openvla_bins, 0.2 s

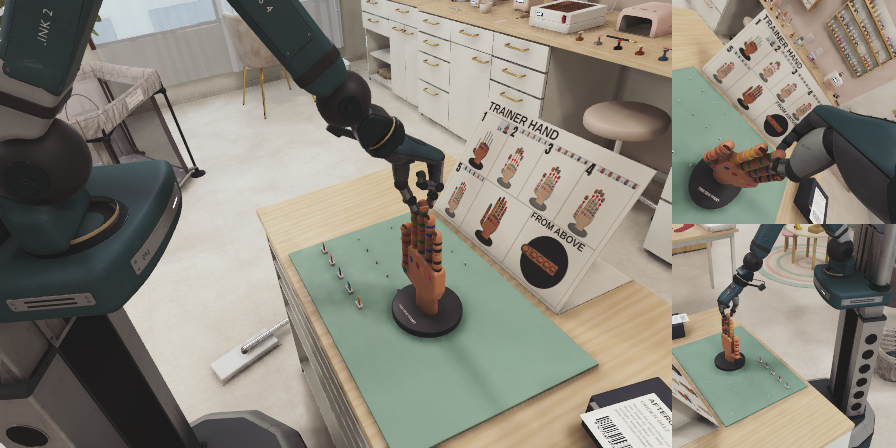R 145 -34 754, 18 86 47, 91 -32 25, 4, tips 15 33 124, 16 59 125, 6 45 63. Base. Camera 685, -12 -80 -58

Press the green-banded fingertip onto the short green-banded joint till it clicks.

128 132 131 128 128 128 0 128 128 128 128 128 128 128 128 128 128 128 128
